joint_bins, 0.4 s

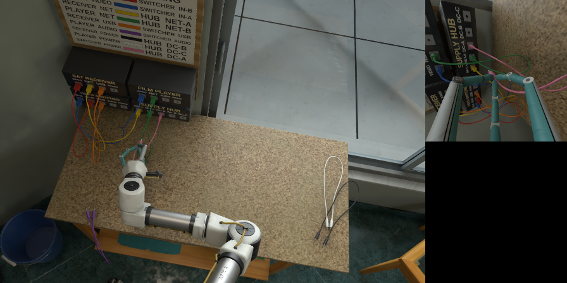R joints 57 28 -92 112 2 -75 -60, 644 39 180, 80 16 -58, -58 48 -66, 6, tips 0 -13 200, 7 1 198, -7 1 199. Torso joints 448. Base. Camera 99 -202 1419, 45 -3 -89, 11 -99 8

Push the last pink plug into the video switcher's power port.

123 113 129 115 111 151 136 4 128 128 128 128 128 128 128 128 128 128 128 128 128
